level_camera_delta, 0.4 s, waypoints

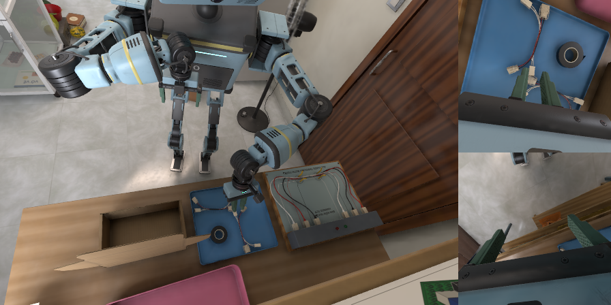R -61 614 572, 0 100 0, 100 0 1, 110. L 182 772 240, 11 93 -36, -94 -2 -34, 22. Base. Camera 860, 16 84 51, 98 -19 0

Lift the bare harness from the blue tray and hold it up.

R500500500 L507508494500509498500 B500500500
